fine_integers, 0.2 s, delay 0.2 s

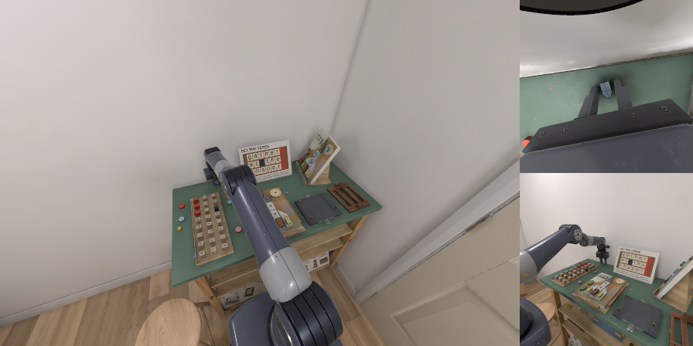R 780 103 16, 23 3 -97, 15 -99 0, 30. Base. Camera 21 124 702, 71 -27 -65, -35 -94 0
77983,10345,1566,-30953,-2303,-3692,3018,0,0,0

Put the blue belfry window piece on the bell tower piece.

77926,10348,1660,-30953,-2301,-3694,18,20,-19,0
